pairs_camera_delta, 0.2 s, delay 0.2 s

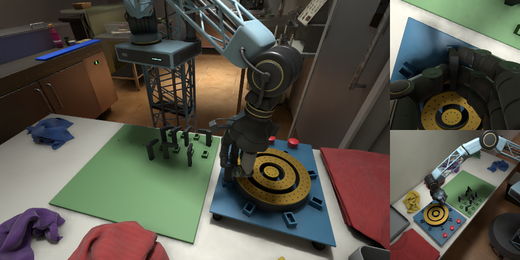R 115 99 534, -13 76 64, -5 -65 76, 5, tips 0 -17 176, 30 11 178, 0 11 178, -30 11 178. Camera 533, -3 -80 -60

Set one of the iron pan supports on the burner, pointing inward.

position x=+1 y=+7 z=+5 grip=-5 thumb thumb_x=+0 thumb_y=+15 thumb_z=-6 index index_x=+0 index_y=-8 index_z=-4 middle middle_x=+0 middle_y=-7 middle_z=-3 ring ring_x=+0 ring_y=-9 ring_z=-4
